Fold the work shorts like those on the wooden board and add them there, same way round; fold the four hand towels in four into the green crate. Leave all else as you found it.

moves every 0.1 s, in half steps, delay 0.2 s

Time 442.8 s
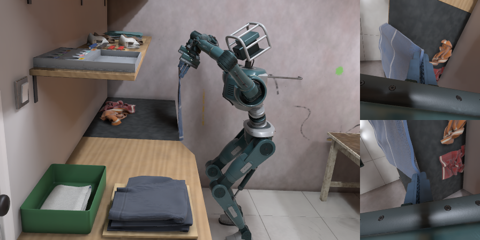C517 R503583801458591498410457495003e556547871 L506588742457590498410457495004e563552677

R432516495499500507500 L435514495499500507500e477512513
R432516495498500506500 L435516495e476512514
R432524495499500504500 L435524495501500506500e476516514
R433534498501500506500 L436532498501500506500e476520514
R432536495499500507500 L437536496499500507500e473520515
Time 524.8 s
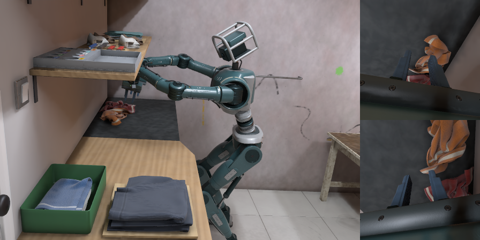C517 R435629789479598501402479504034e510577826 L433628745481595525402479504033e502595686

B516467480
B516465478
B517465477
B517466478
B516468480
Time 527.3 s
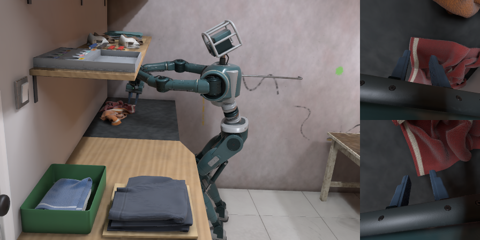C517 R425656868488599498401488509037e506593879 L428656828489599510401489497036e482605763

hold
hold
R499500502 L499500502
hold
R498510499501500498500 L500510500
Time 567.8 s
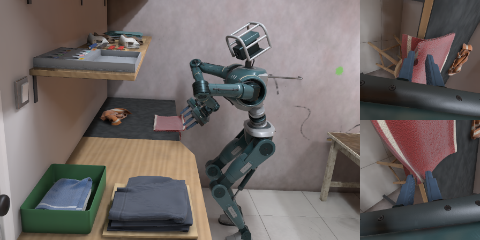C517 R514666809426567497433426497026e535591872 L519666750426567497433426498026e535593691

R507498501502500494500 L509498502502500494500
R522492502501500483500 L522492502501500483500
R532488502501500476500 L530486501501500476500
R533488503501500473500 L532484502501500473500
R524484501502500471500 L524482501501500473500e514466483
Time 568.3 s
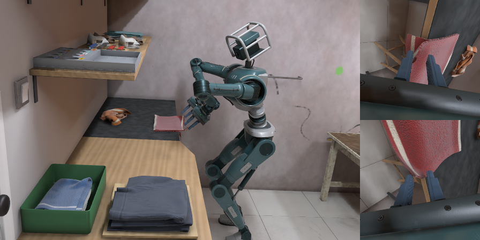C517 R517665809432573497427432497026e536589873 L522665750431573497427431497026e535591690

R514476501502500471500 L510476500501500473500
R507470501501500473500 L498472499502500471500
R504470501501500473500 L494470501502500471500
R503476500502500478500 L496476502502500478500
Re506482499 L499488502
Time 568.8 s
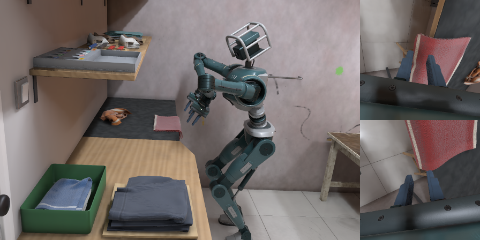C517 R522659809453588498412453497026e541579877 L526659750453588498412453497026e540582683

hold
hold
hold
hold
hold
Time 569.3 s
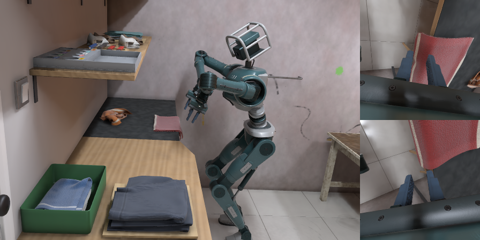C517 R522657809459591498409459496026e543575878 L525657750459591499409459497026e542580681

hold
hold
hold
hold
hold
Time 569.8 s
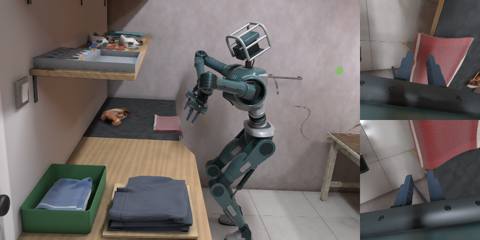C517 R522657809459591498409459496026e543575878 L526657750459591499409459497026e542580681

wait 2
B501503500
B504509500
L500500497 B506517500
B508524500
B510529501
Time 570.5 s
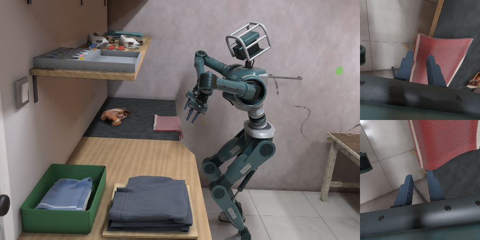C517 R521657808459591498409459496026e542575876 L525657749459591499409459497026e541580679

B511531501
B511531500
B510529500
B509525500
B507519500
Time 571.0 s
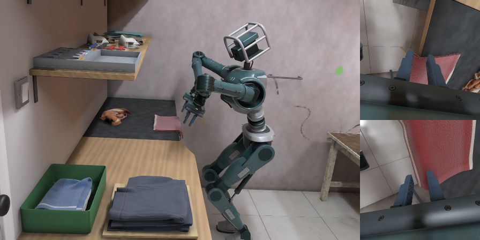C517 R516657792459591498409459496026e537575861 L520657733459591499409459496026e537580663

B504511500
hold
hold
hold
hold
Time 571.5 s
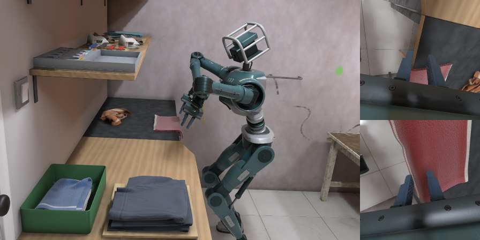C517 R514657783459591499409459496026e534575852 L517657724459591499409459496026e534580654

hold
R492498491504488498500 L506506505514496498503
R484498482509476495503 L511510511527492495504
R479498476511472493500 L513512513533490493500
R479498478511472493500 L513512515535490494500
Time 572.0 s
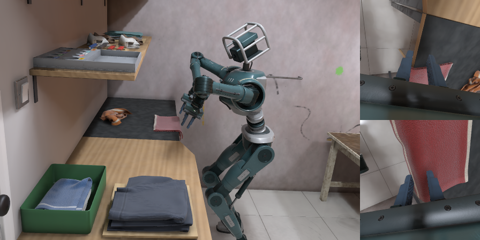C517 R513657782460592498409460492026e534575852 L518657725459591502409460494029e535581653

R480498480511472493500 L515514514532490495500
R480498477511472493500 L513512513532490495504
R479498478511472493500 L513512513533490493500
R480498480512472494503 L513512513533490493500
R480498480511474496500 L513510513534490496500
